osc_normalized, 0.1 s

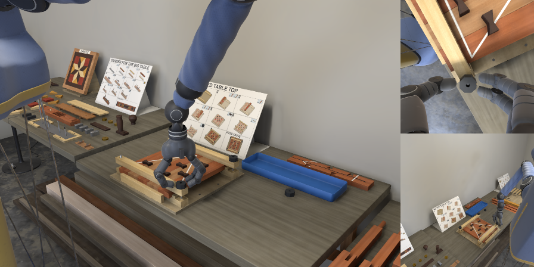R 259 -553 87, 1 0 -100, 58 -81 0, 41, tips 0 -32 158, 15 31 160, -15 32 161. Base. Camera -776 -992 724, 88 31 -37, 32 -95 -2

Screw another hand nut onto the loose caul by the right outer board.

[0.000, 0.000, 0.000, -0.001, 0.006, 0.041, 0.44, 0.000, 0.000, 0.000, 0.000, 0.000, 0.000, 0.000, 0.000, 0.000, 0.000, 0.000, 0.000]
